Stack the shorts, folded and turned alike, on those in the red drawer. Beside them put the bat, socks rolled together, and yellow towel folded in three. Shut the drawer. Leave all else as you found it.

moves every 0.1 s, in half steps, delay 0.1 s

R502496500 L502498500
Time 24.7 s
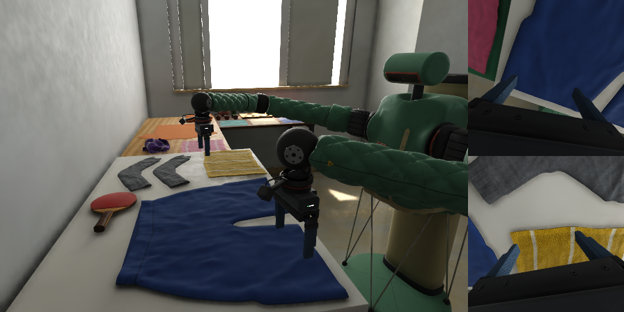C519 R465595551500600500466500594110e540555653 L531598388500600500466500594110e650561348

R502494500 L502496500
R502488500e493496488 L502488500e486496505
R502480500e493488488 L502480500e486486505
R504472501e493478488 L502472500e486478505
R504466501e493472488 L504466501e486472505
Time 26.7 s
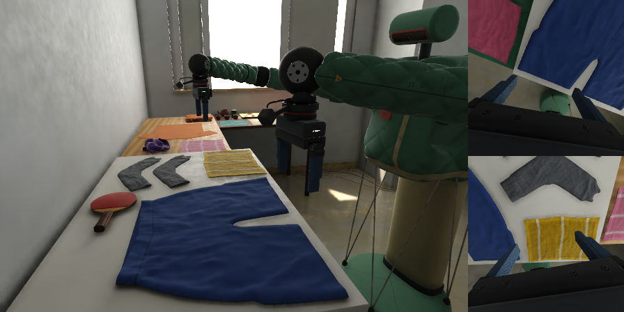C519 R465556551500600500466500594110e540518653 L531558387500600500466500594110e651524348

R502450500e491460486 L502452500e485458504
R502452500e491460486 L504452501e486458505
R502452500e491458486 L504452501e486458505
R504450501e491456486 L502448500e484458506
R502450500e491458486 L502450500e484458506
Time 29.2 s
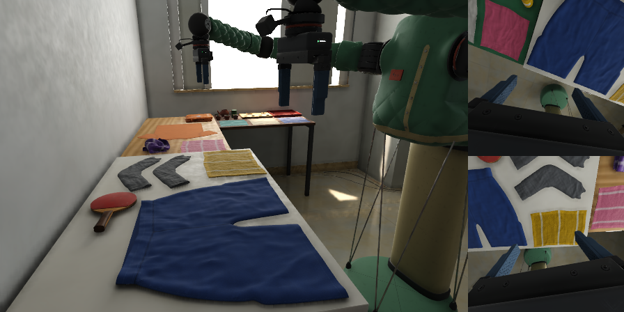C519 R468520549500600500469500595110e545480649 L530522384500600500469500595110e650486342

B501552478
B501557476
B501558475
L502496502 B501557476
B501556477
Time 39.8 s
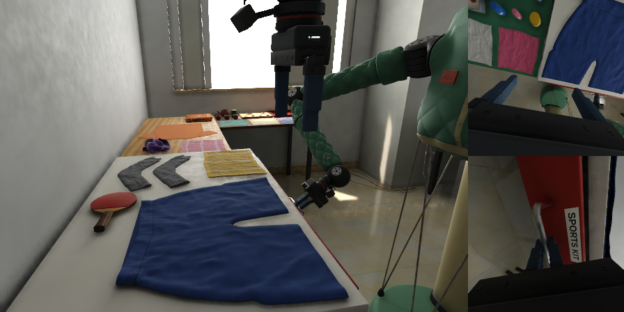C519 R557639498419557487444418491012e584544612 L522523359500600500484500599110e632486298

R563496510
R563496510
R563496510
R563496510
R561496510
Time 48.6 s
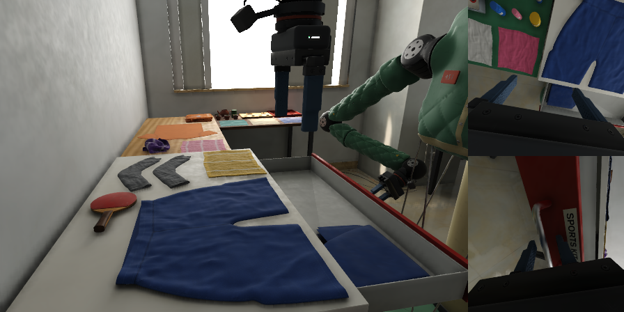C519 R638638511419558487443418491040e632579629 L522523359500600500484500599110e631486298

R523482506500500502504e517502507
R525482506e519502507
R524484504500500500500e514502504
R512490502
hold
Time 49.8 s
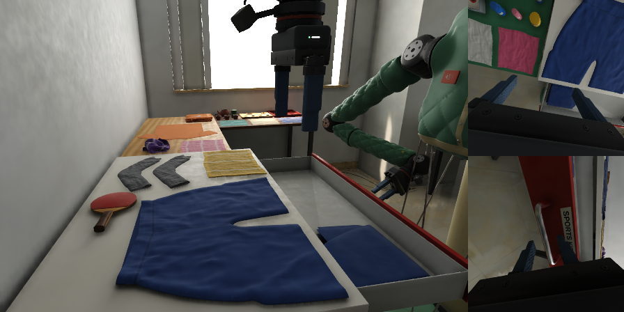C519 R643634511419557487443418491044e637580630 L522523359500600500484500599110e631486298

hold
hold
R500494500 L502494502
R502482500e496484499 L502482502e491488507
R502466500e496468499 L504464503e491470505
R502454500e496456499 L504450501e491460505
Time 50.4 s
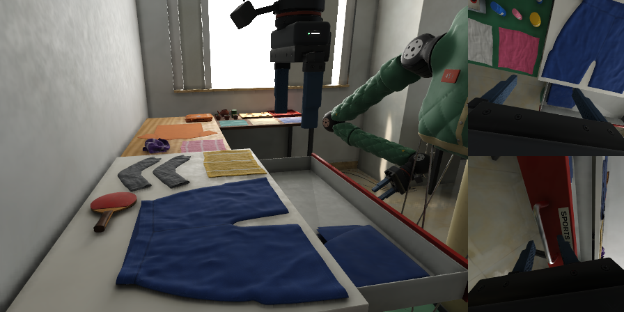C519 R643631511419557487443418491044e637579630 L522521359500600500484500599110e631485298

R502450500e496454501 L504446501e489460506
R502452502e496454501 L502450502e489460506
R502456502e496456501 L502456502e489462506
R502460502e496458499 L502458502e489464506
R502460500e496458499 L502458500e491464507
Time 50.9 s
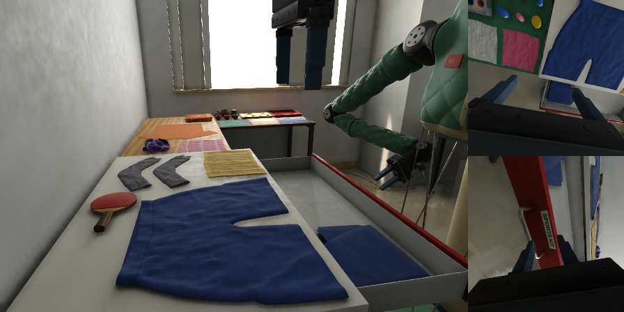C519 R643619512419557487443418491044e637568631 L522508359500600500484500599110e631473298

R502466500e496458497 L502464502e491464505
R502482500e494470497 Le491476505
hold
L504498501
L502494500
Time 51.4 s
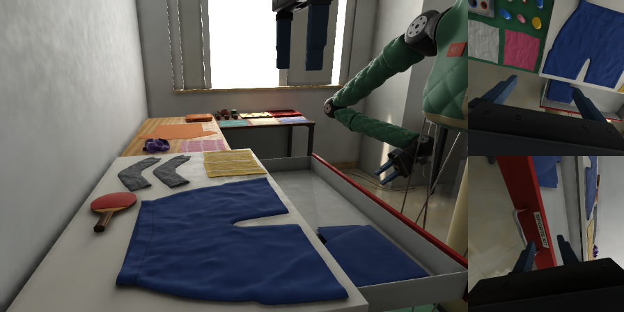C519 R644614511419557487443418491044e637560630 L522503359500600500484500599110e631466298

hold
hold
B503499500
B509496500
B516492500
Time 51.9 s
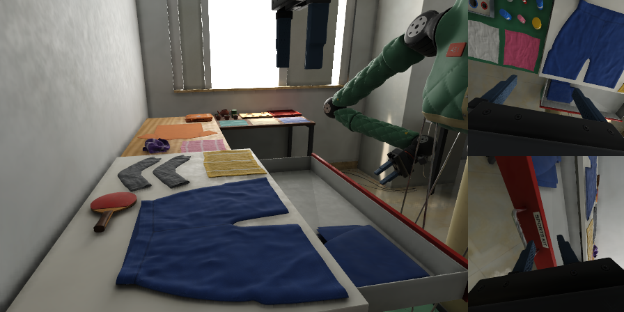C519 R643614512419557487443418491044e637560630 L522502359500600500484500599110e631466298

B523488501
B529486501
B534484500
B536483500
B537482500
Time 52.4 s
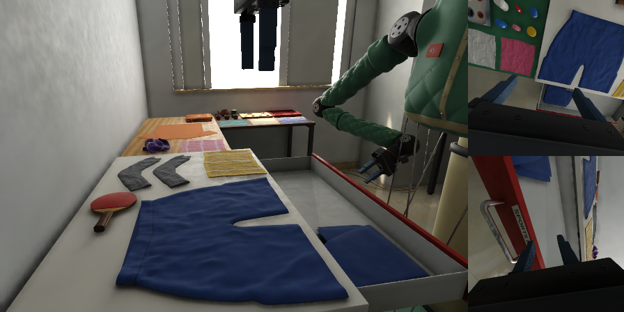C519 R627614516419557487443418491044e623560635 L505503363500600500484500599110e617466303

B536482500
B534483500
B530486501
B525488500
B517492500
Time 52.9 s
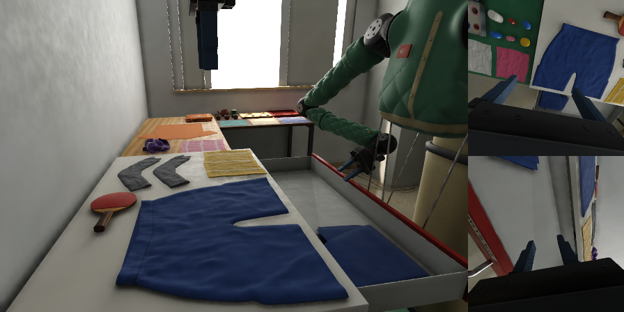C519 R608614522419558487443418491044e603560640 L487503369500600500484500599110e599466308

B510495500
hold
R504496499
hold
hold
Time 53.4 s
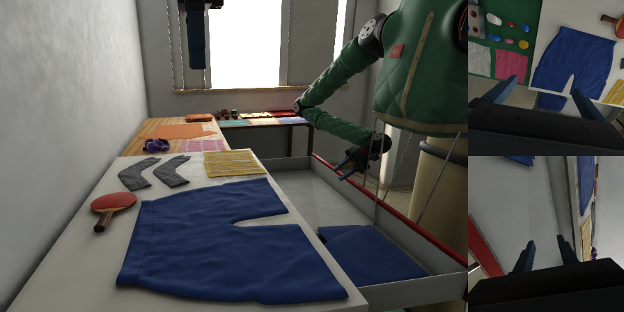C519 R605614523419557487443418491044e598560642 L484502370500600500484500599110e594466309

hold
hold
hold
hold
hold
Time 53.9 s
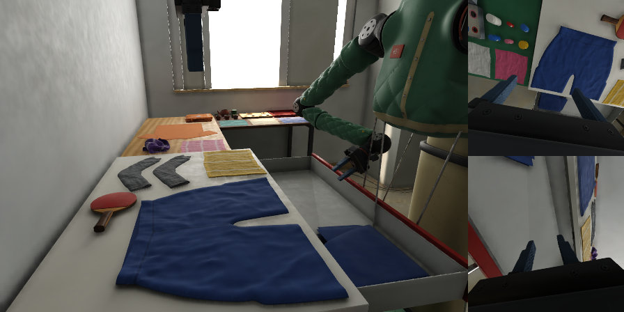C519 R604614523419557487443418491044e598560642 L483503370500600500484500599110e593466310

R488498498 L500500502
R470498495 L493508503
R451498492 L488514502
R437498488498502500500e464482496 L485518504500500500495
R420496479496502497500e453480492 L481524505
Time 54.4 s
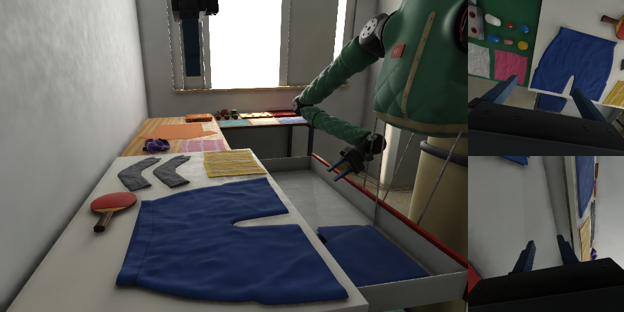C519 R597614522419557487443418491044e596558642 L482505370500600500484500599110e592467310

R411496474497502495500e451480488 L477530506500500502492
R404494468497504495500e450482484 L475536506
R407492463495506495500e449488478 L474540508500500502496
R410490455491508492500e448494471 L470550509
R415488450489510490500e447500463 L466554511500500500497
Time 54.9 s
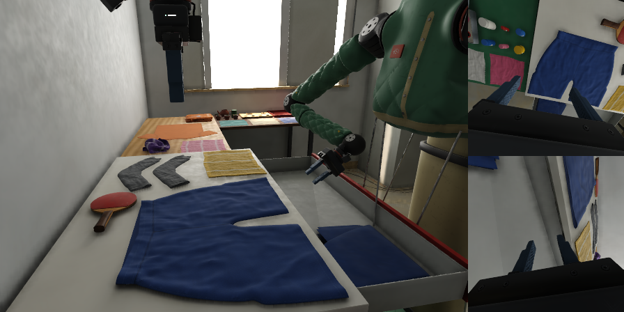C519 R572613513421560488440420497044e584554638 L474516371500600500484500599098e588470313

R429484438486514486500e449512451 L466556511
R443480426483518481500e451526438 L468556513500500500497
R456476418481520481500e455534428 L472552512
R467474416481520481500e460538423 L474548512500500502497
R473474417483520481500e464540419 L476544512
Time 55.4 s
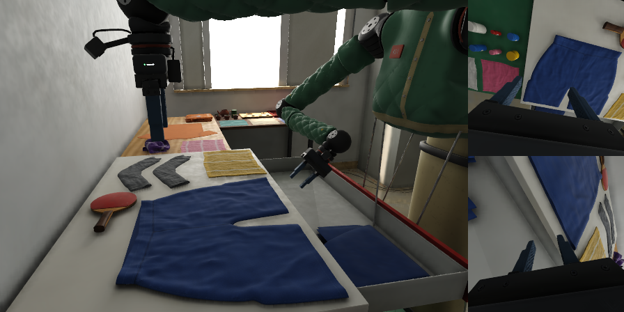C519 R555609494429570490429432518044e572559624 L465531374500600500484500599089e580476318

R477476415483522481500e469540418 L478544511500500502497
R477476413481522481500e473540413 L480546513
R478476411483524481500e476542409 L480544511
R480478410483524481500e479544401 L480544511
R480480410485524481503e486540400 L482542511500500500495
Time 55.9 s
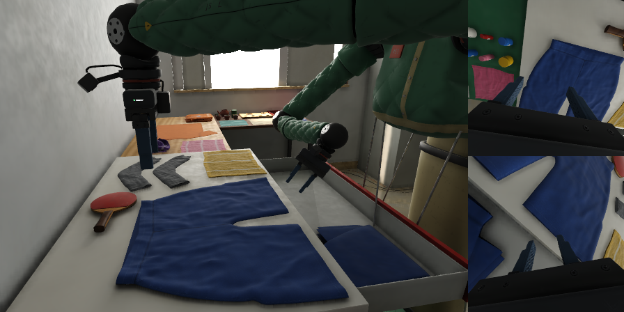C519 R549603470441581491425450543044e564571601 L458544376500600500484500599086e575481323

R480482412487526482500e490540397 L484542512
R481482414487526482504e494536396 L485536508
R485482415487526480500e498536396 L489534508
R487482419489526480500e502530397 L489530508498500502496
R489484417491526480500e505528393 L489528506
